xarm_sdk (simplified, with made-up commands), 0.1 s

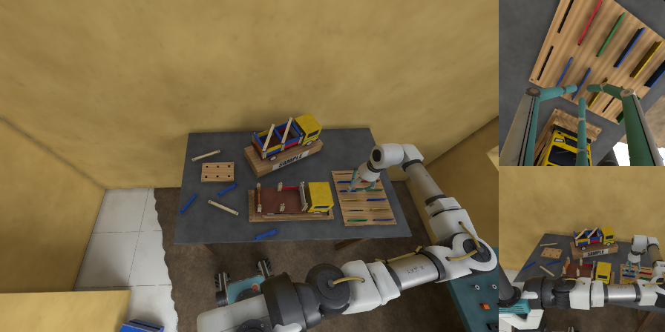R 376 -617 865, -1 0 -100, -97 24 1, 23, tips 0 -18 200, 15 9 199, -15 9 200. Base. Camera 101 -30 1814, 48 -12 -87, -26 -97 -1
arm.set_servo_cartesian([376.5, -617.2, 865.2, 179.5, 0.0, -103.6])
arm.set_gripper_position(113)
arm.move_thumb(0.0, -18.3, 199.7)
arm.move_index(15.4, 9.1, 199.3)
arm.move_middle(-15.3, 9.1, 199.6)
base.move(0.0, 0.0, 0.0)

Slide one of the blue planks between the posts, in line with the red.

arm.set_servo_cartesian([376.6, -618.3, 849.6, 179.8, -0.1, -103.6])
arm.set_gripper_position(111)
arm.move_thumb(0.0, -17.8, 199.0)
arm.move_index(15.1, 8.8, 199.3)
arm.move_middle(-15.0, 8.8, 199.6)
base.move(0.1, 0.1, 0.0)
